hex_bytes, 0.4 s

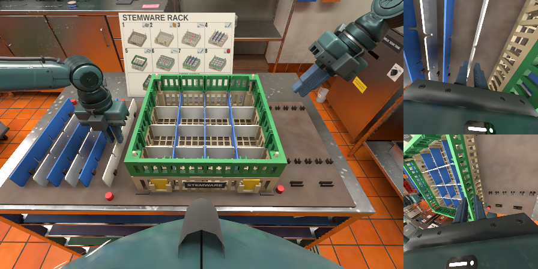R 245 290 411, -50 86 1, 86 50 -1, 15. L -248 432 374, 0 100 0, 100 0 -1, 15. Base. Head 0 48. Camera 504, 0 74 67, 100 0 0

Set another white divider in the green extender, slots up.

800800800800800800DD88027FD8BE800800800DD4800800800800800
